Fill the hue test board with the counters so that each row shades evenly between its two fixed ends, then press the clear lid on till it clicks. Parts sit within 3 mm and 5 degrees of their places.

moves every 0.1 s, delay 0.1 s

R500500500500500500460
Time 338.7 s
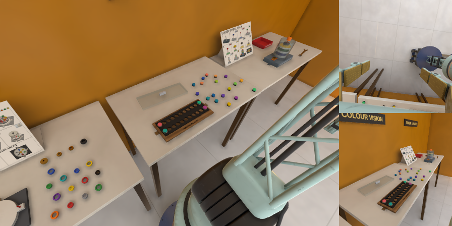C549 R679632349500600500419500442176e609461309

R497501504500499500460
R494502510500498500460
R488503521500496500460
R481505533500494500460
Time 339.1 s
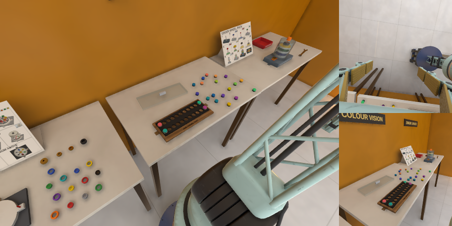C549 R677632352500600500420500440153e609461310

R475507542500491500460
R472508547500489500460
R472508548501487500460
R472509548501487501460
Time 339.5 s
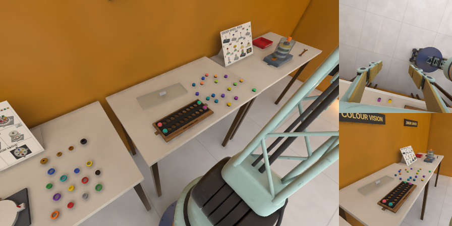C549 R667635369501600499429500430096e605462320

R472509548501487501460
R472509549502487501464
R471508548502486501500
R472509548502486501500
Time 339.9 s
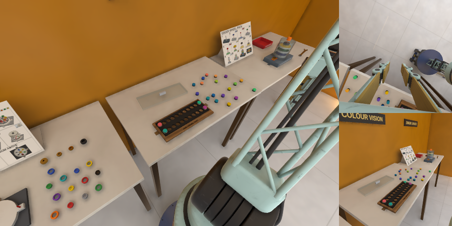C549 R655638390501600498443499418039e601466333

R472509549502487501500
R472510548502487501500
R472510548502487501500
R472510548502487501500
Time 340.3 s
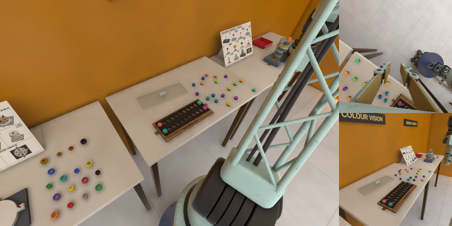C549 R643642410501600498461498408038e596470345

R472510548502487501500
R472510549502487501500
R472510549503486501500
R472511548503486501500
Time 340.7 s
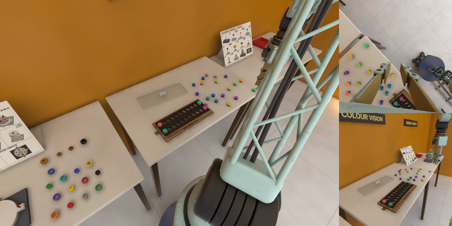C549 R631646430501600498479498402038e590477358

R472512548502487501500
R472512549502487501500
R473512548502487501500
R473511547502487501500
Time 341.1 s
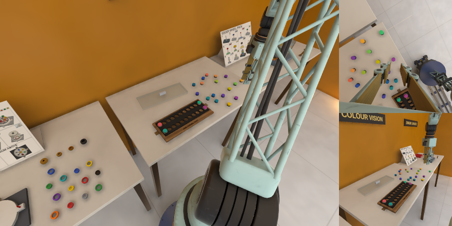C549 R619651450500600498498498400038e585485371

R472512548502486500500
R472513548502486500500
R473514548503487501500
R473515548503487501500
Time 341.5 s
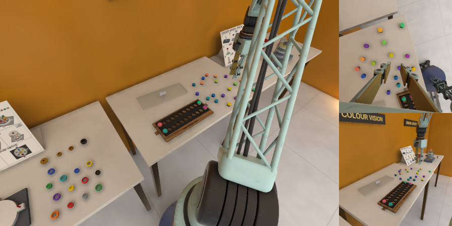C549 R608656470501600498518498402038e578495384

R473515547502487501500
R473515547502487500500
R474517547502487500500
R474518547503487500500
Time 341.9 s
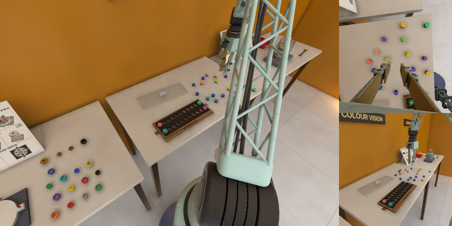C549 R596662489500600498536498407038e572508397

R474520547503488501500
R474522545503489501500
R477524542503490500500
R480524536503492500500
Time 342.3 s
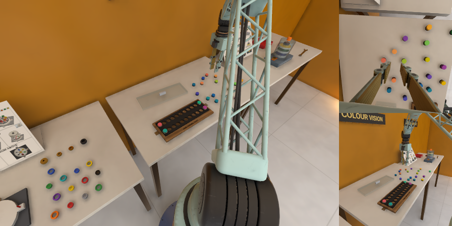C549 R585671508500600498552498414038e566524409

R485523528502495500500
R490523520502497500500
R494519512
R498513506503499501500
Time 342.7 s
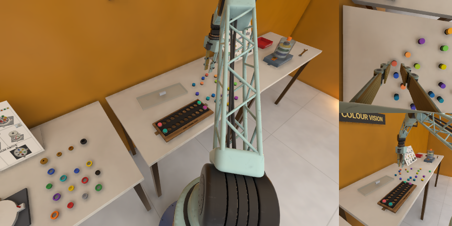C549 R579680519501600498558498418038e561540417

R501506502
hold
hold
hold
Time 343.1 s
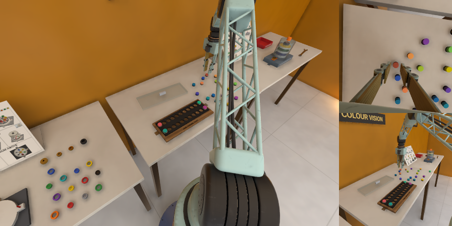C549 R579683520500600500558500419038e562542418

hold
R500502500
R499505499
R499510499
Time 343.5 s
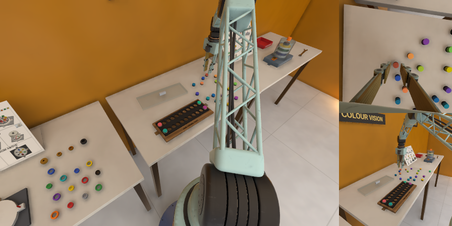C549 R579683520500600500558500419038e562541418

R499513499
R500513500500500500493
R500510500
R500507500
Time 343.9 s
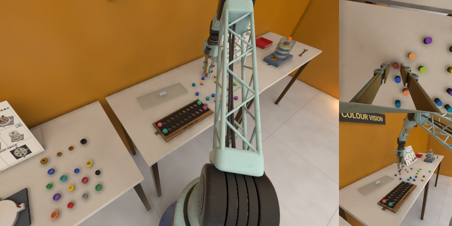C549 R578688519500600500558500419038e562544418

R500504500
R500502500
hold
R500500500500500500469
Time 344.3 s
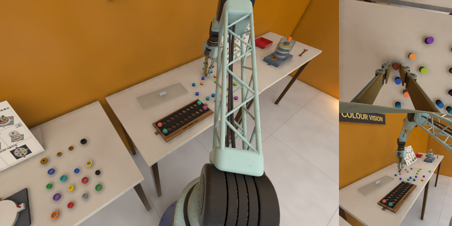C549 R578689519500600500558500419031e562545419

hold
hold
hold
R500496500
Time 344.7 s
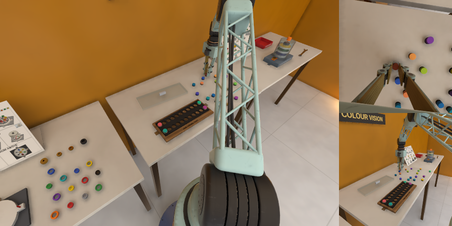C549 R578689519500600500558500419023e562545419

R500490499
R496481494
R490474486
R483473475
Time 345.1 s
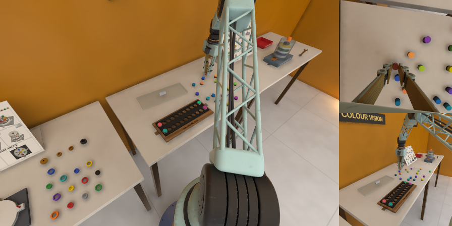C549 R577684518500600501558501419023e561541417

R475479463
R470489455
R468495452
R468498452
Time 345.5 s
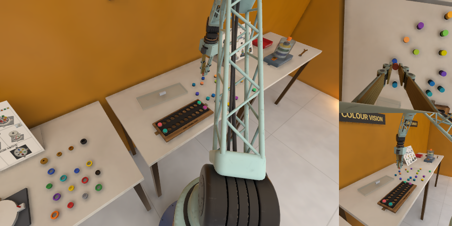C549 R567677502500600503558502419023e556522409

R468500453
R467500452
R467500452
R468500452
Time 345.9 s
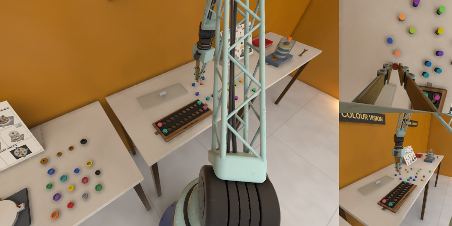C549 R553677482500600502558502419023e548507401

R467500452
R467500452
R467500452
R468500453
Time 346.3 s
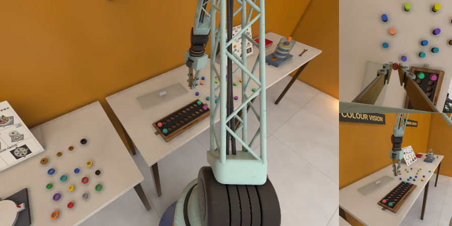C549 R539677462500600502558502419023e539497393

R468501453
R468500452
R468500453
R467500452
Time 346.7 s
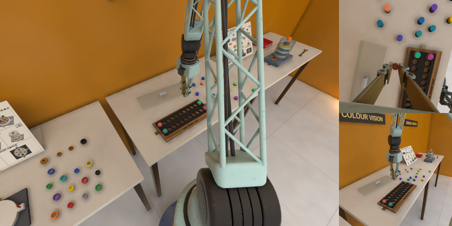C549 R526677441500600502558501419023e530489386

R467501453
R468500453
R468500452
R468500452
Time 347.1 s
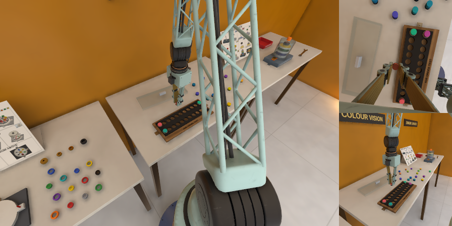C549 R512677421501600502558501419023e520483379

R467500453
R469502455
R472503458
R477506466
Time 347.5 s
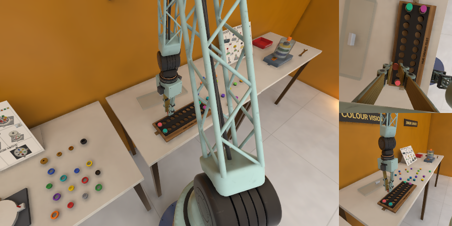C549 R499677402501600502558501419023e509479372

R483508475
R490510486
R496510495
R499509500
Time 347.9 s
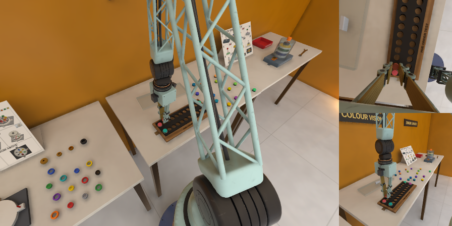C549 R493680392500600501558500419023e501479370

R500507501
R500504500
hold
hold
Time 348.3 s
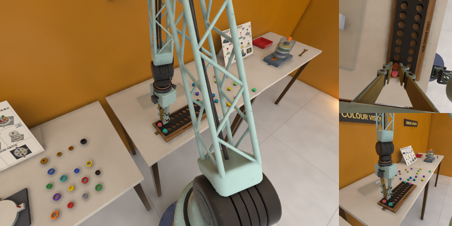C549 R493683392500600500558500419023e500482373

hold
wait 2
R500502500
R501504500
R501507500
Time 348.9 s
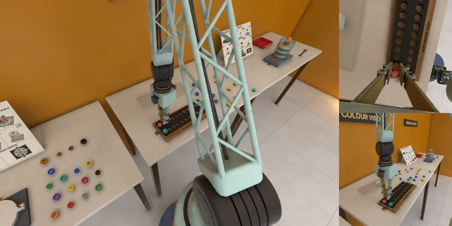C549 R493683392500600500558500419023e500482373

R500507500
R499505500
hold
hold
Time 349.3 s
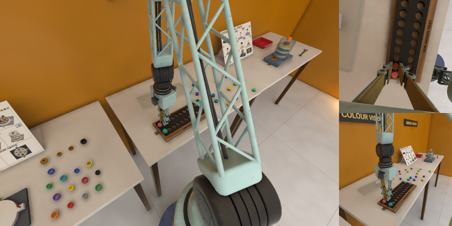C549 R493686392500600500558500419023e499484375

R500500500
R500500500500500499514
hold
hold
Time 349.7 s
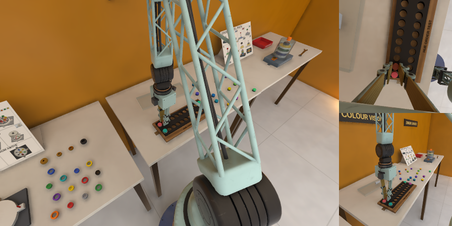C549 R493686392500600500558500419029e499484375

hold
hold
R500495500
R502489502
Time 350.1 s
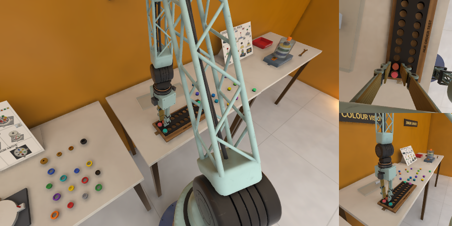C549 R493686392500600500558500419038e499484375

R507484509
R514484519
R522489531
R530496541
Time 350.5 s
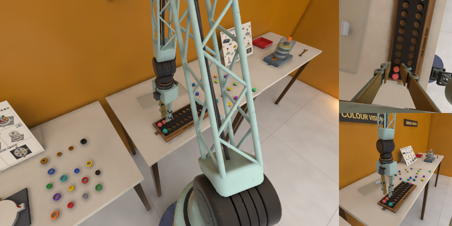C549 R497679398500600500558500419038e503480372

R534500547
R534500548
R534500548
R535501548
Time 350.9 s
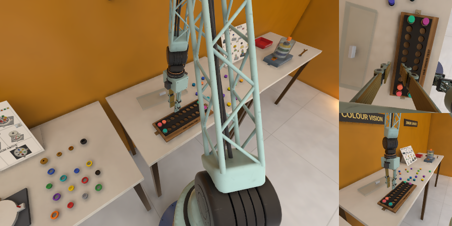C549 R510679417499600499558499419038e516483378

R536501548
R535500548
R535500549
R535501548502500499500
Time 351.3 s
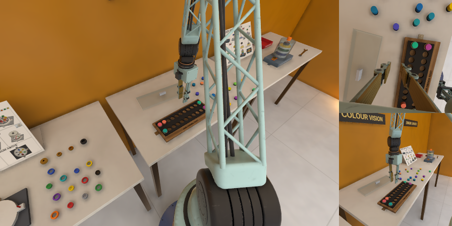C549 R525679437499600498558499419038e528488385

R535501548
R535501548
R534501548
R535501548
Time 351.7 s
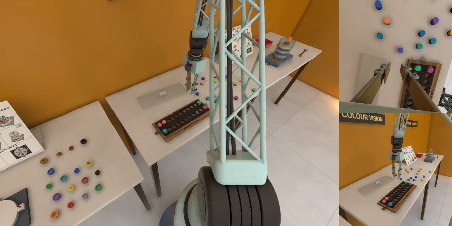C549 R540679457499600498558499419038e538495392

R535501548
R535501548
R533504547
R531507544
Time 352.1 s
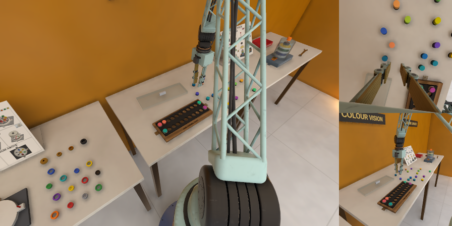C549 R554679477499600498558499419038e547505399

R526511537
R519513527
R510511515
R504508507
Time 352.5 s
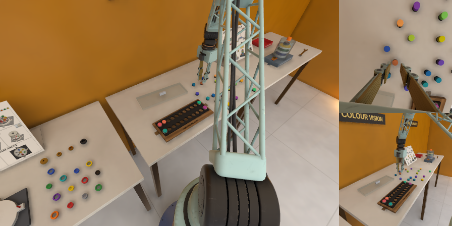C549 R564683491499600498558499419038e554517406

R501505502
hold
hold
hold
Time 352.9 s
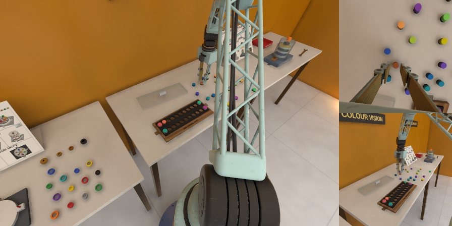C549 R564685492500600500558500419038e554519408

R500505500
R500510500500500500493
R500512501
R500510501
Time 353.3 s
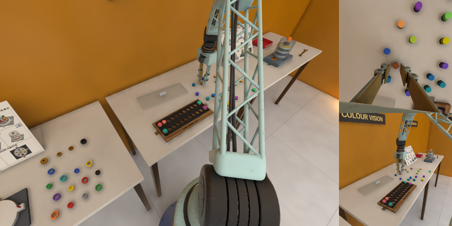C549 R564687492500600500558500419032e554520408

hold
hold
R500500499
R500500499500500500469
